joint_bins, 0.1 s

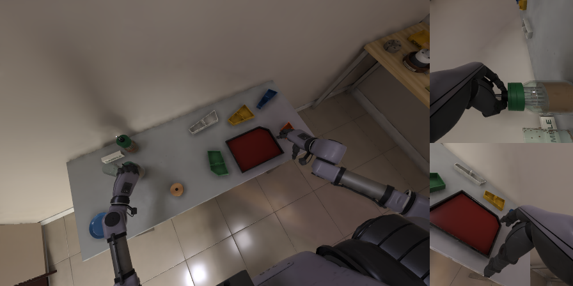R joints -45 56 117 12 -32 46, 315 -443 147, 0 0 -100, 100 0 0, 96, tips 15 -12 123, 26 105 124, 5 106 125, -16 106 122, -40 102 103. L joints -9 13 101 80 -23 -127, 530 252 153, 89 17 -42, -33 88 -34, 5, tips 11 -33 123, 22 -63 125, 5 -45 63, -12 -43 56, -28 -41 51. Torso joints 668. Base. Camera 210 -24 895, 33 -15 -93, -43 -90 0

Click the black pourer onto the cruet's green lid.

128 128 128 128 128 128 255 128 128 128 128 128 128 128 128 128 128 128 128 128 128 128 129 128 125 133 128 122 0 128 128 128 128 128 128 128 128 128 128 128 128 128 128 128 128 128 128 128
